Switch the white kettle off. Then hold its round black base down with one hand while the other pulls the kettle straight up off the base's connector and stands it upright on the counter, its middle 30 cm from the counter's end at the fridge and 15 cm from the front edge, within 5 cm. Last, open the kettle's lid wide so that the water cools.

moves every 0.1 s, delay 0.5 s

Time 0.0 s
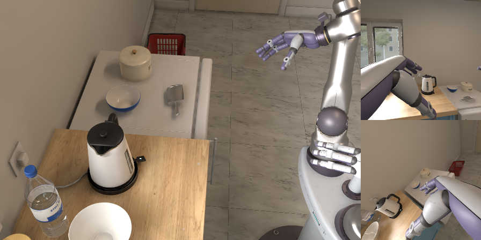C547 R576704502429551452458524587106t516488636i528615637m505616638r482616634 L601704405451559564582557510106t517512636i528385637m505384638r482384634

hold
Lt508496501i500496499m500499500
Lt540471501i501489495m500488499r500496499
Lt563438485i503473485m500473494r498484494
Lt554411463i504465476m500458482r497470485
Lt511405448i504469474m500461477r497470483
Lt485434460m500477484r498478484
Lt478466479i501493492m500488489r499488490
Lt486486491m500495494r499491491
Lt492494497
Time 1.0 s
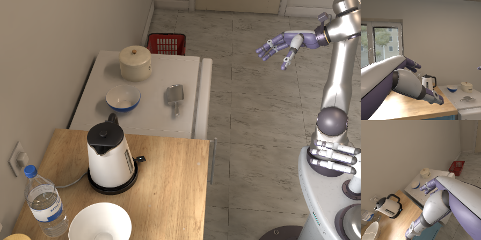C547 R576704502429551452458524587106t516488636i528615637m506616638r482616634 L601704405451559564582557510089t571471631i531366628m506365635r481373630

Rt508504502i500504499m500501500 Lt495498500i500500499r500496495
Rt541529501i502517492m500512499r500505499
Rt563562485i503527485m500527494r498516494 Lt499500500
Rt554589463i504537472m500542482r497530486
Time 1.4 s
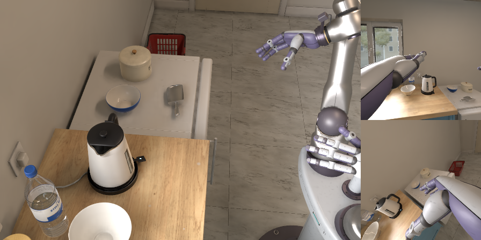C547 R576704502429551452458524587106t516488636i528615637m506616638r482616634 L601703405451559564582557510035t566388582i533342606m506331612r478344611

Rt511595448i503526478m500539477r497529483
Rt485568458i502513487m500523484r497527479
Rt478535479i501506493m500509491r499511490
Rt488511494i500500499m500501498
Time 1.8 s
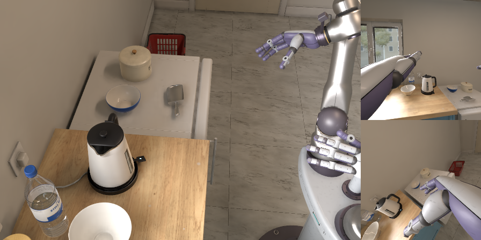C547 R576704502429551452458524587099t557514636i530631630m505629637r482622632 L601703405451559564582557510034t561386582i533341606m505330611r478340606

Rt496501500i498485512m500493506r501495505
Rt502497503i496461520m500468518r502480513
Rt505495503i495451515m500448519r504459517
Rt506495503i496462507m500451510r505452511
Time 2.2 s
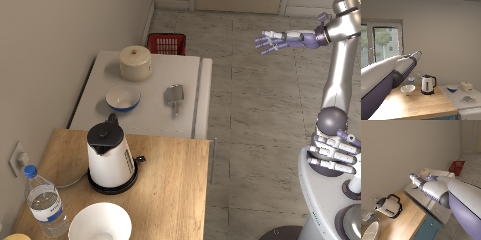C547 R576704502429551452458524587035t569610583i533657608m505666615r478656611 L601703405451559564582557510034t561386581i533341606m506330611r478340606

Ri498480501m500470502r504462503
Ri499489499m500486499r502480498
Rt500498502m500493499
hold
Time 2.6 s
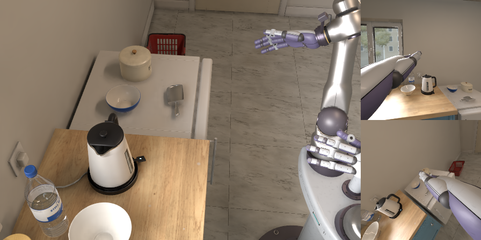C547 R576704502429551452458524587012t567610584i530631624m505646628r480643621 L601703405451559564582557510034t561386581i533341606m506330611r478340606

R497501500501501501500
R493503501502503503500
R485506502503506506500
R477508504505509509500
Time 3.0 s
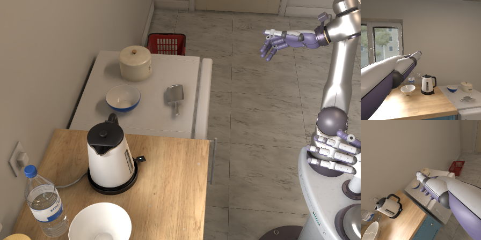C547 R576704502429551452458524587000t571606587i527599626m505604634r484597627 L601703405451559564582557510034t561386581i533341606m506330611r478340606

R472510504507511511500
R471511504508510512500
R468512504509509513500
R467512504509508514500
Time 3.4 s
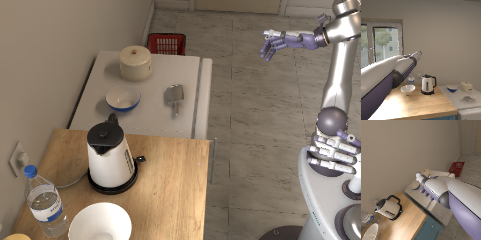C547 R572705503424549457461520590000t571605588i527598626m506603633r484596627 L601703405451559564582557510034t561386581i533341606m506330611r478340606

R465513502510506514500
R463515502510503515500
R458516501510500515500
R455518500509497515500
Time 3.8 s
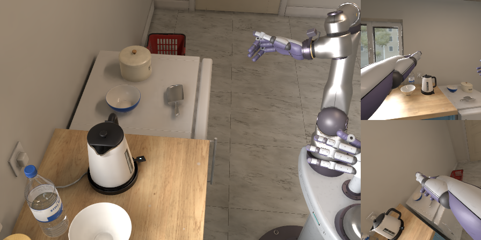C547 R559709506411538474473503596000t571605588i527598626m505603633r484596627 L601703405451559564582557510034t561386581i533341606m506330611r478340606

R452520499506494514500
R452521498504490512500
R451523497502487509500
R452523498499485507500
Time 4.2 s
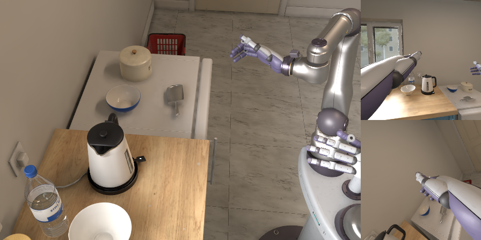C547 R542715507404521482478483596000t571605588i527598626m506603633r484596627 L601703405451559564582557510034t561386581i533341606m506330611r478340606

R452523498496484505500
R454522498495484504500
R456522498494484502500
R457522499493483500500
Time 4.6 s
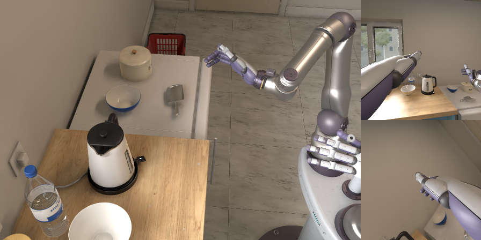C547 R523722506404507472471472592000t571605588i527598626m505603633r484596627 L601704405451559564582557510034t561386581i533341606m505330611r478340606

R457521499493483498500
R456521500493484497500
R454522500493484496500
R453523501494485495500
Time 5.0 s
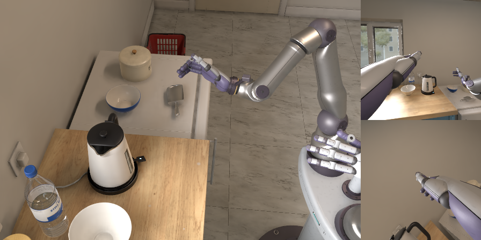C547 R501733504416497446448475582000t571605588i527598626m505603633r484596627 L601704405451559564582557510034t561386581i533341606m506330611r478340606

R452524501495485495500
R452524501497486495500
R450526502499489494500
R452524502500491494500
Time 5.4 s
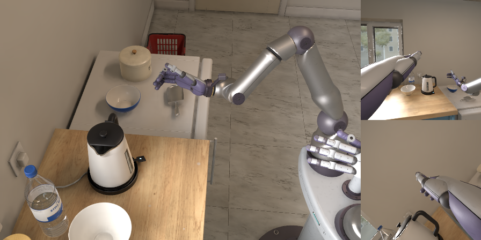C547 R485741503430494429430485570000t571605588i527598626m505603633r484596627 L601703405451559564582557510034t561386581i533341606m506330611r478340606

R456522502501493495500
R464519503502496497500
R475512502502499498500
R487505501
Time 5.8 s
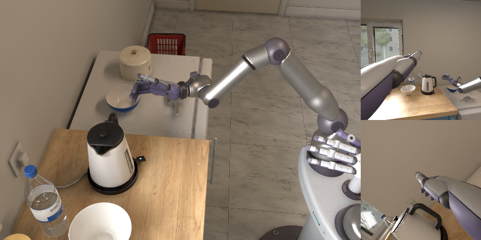C547 R462754502449495414414496551000t571605588i527598626m506603633r484596627 L601703405451559564582557510034t561386581i533341606m506330611r478340606

R496499500
hold
hold
hold
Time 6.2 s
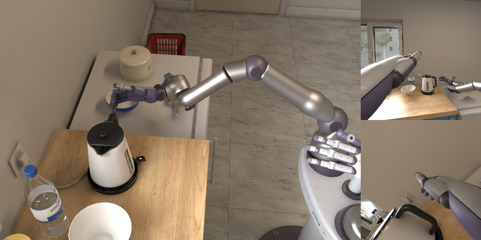C547 R447763502456500410410501544000t571605588i527598626m506603633r484596627 L601704405451559564582557510034t561386581i533341606m505330611r478340606

R498499494 L495504504498499498500
R496500487 L489510509496498496500
R493501478 L480517516493496493500
R492500471 L473523522490494491500
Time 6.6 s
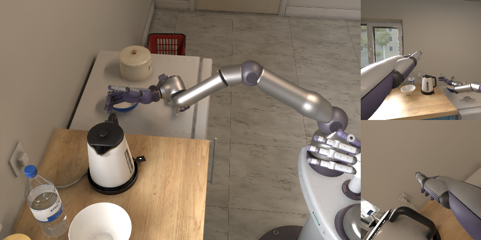C547 R446763502456500410410500544000t571605588i527598626m505603633r484596627 L601703405451559564582557510034t561386581i533341606m505330611r478340606

R491500468 L469528525488493490500
R492499469 L468529526487492490500
R493500474 L466529527487492491500
R495500479i499490499m500489499r501489499 L466530528487492492500
